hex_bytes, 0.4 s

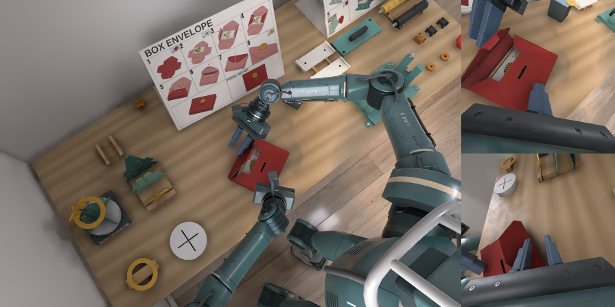R 17 1002 331, -45 68 -58, -66 18 73, 26. L 132 1011 229, 12 74 66, 98 1 -19, 0. Base. Camera 1871, 0 96 30, 100 0 0

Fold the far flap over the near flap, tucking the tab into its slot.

78E76186280F7FEA28C12800800800800800800FF4800800800
